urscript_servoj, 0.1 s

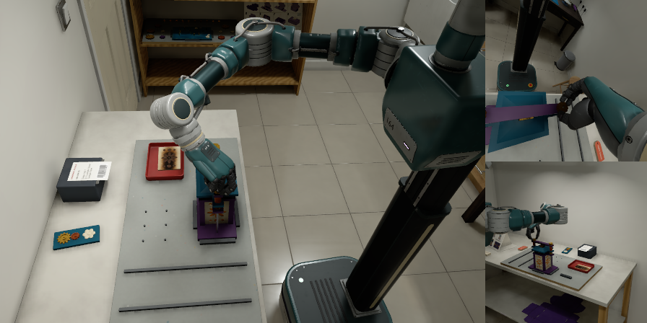R joints 85 26 -92 74 123 -88 -96, 513 -24 235, 0 -1 -100, -79 62 0, 17, tips 15 30 123, 24 63 125, 7 63 124, -10 40 61, -21 40 55. Torso joints 787. Base. Camera 609 552 916, -18 -68 -71, -98 20 6
servoj([1.4892, 0.4580, -1.6048, 1.2984, 2.1547, -1.5423, -1.6711])
rq_move(209)
set_thumb([0.015, 0.030, 0.123])
set_index([0.024, 0.063, 0.125])
set_middle([0.007, 0.063, 0.124])
set_ring([-0.010, 0.040, 0.061])
set_little([-0.021, 0.040, 0.055])
set_torso([0.787])
set_base([0.000, 0.000, 0.0000])

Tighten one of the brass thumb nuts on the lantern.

servoj([1.4796, 0.5150, -1.5933, 1.3612, 2.1480, -1.4385, -1.5239])
rq_move(249)
set_thumb([0.017, 0.054, 0.115])
set_index([0.022, 0.050, 0.121])
set_middle([0.005, 0.052, 0.120])
set_ring([-0.010, 0.040, 0.059])
set_little([-0.021, 0.040, 0.053])
